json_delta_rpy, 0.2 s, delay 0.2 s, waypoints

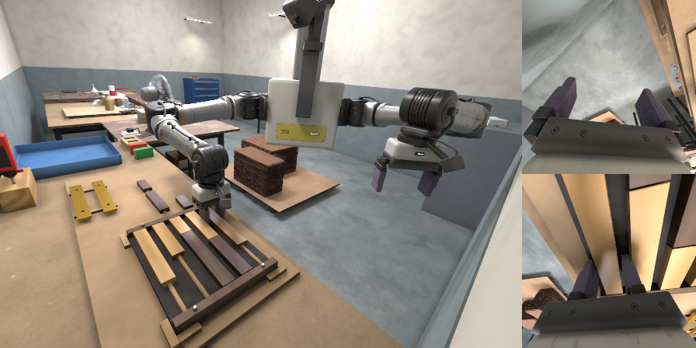R 529 -256 40, 0 0 -100, 73 -68 0, 39. L 577 203 209, 0 0 -100, 0 -100 0, 94. Base. Camera 1082 -73 436, -91 -8 -41, -11 99 5

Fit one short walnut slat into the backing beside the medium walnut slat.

{"right": {"position": {"x": 0.0, "y": 0.0, "z": 10.0}, "rotation": {"roll": 0.5, "pitch": -0.4, "yaw": 0.0}, "grip": 0.38}, "left": {"position": {"x": 0.3, "y": 0.2, "z": 0.3}}, "base": {"forward": -0.2, "left": 0.3, "turn_left": 0.0}}
